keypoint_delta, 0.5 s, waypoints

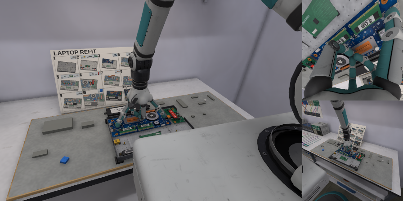R -28 451 596, 0 100 0, -36 0 93, 6, tips 0 -11 132, 102 -33 138, 7 8 133, -7 9 133, -101 -33 138. Base. Camera 501, 3 52 85, 100 -5 0

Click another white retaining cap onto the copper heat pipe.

R500511497499500506503500495t500501499i500500500m498499499r502498498l499499500 B500500500
